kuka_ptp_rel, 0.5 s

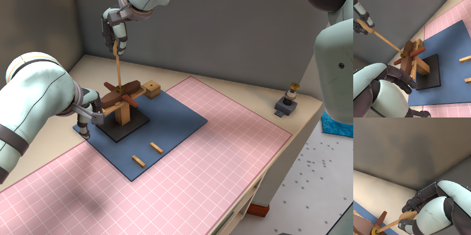R joints 138 38 -109 72 -99 68 -137, 656 -10 242, 3 3 -100, 100 5 3, 8, tips 13 27 104, 20 48 106, 5 49 105. L joints 84 58 -49 101 105 -82 37, 576 106 137, 0 0 -100, -68 74 0, 41, tips 13 -13 104, 18 -66 105, 4 -66 105. Torso joints 155. Camera 168 254 566, 52 -50 -69, -64 -77 7

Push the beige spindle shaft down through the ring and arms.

R: PTP_REL {A1 -0.65, A2 0.29, A3 -0.37, A4 1.90, A5 -1.15, A6 -1.26, A7 2.43}
R: GRIP(0.0)
L: GRIP(41.0)
